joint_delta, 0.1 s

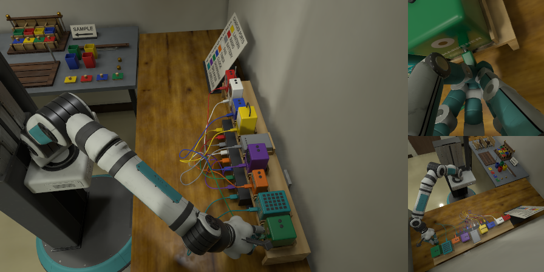R joints 42 39 75 -137 -48 -77, 691 -394 108, 62 13 -77, -76 -14 -64, 0, tips 0 -9 141, 10 -1 151, 4 4 150, -6 2 149, -11 -4 152. Torso joints 471. Base. Camera 509 -632 906, 9 62 -78, 99 -13 1

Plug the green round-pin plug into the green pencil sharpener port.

R489491517502536530521t500503498i467507481m482477481r521478482l535512478 B500500500
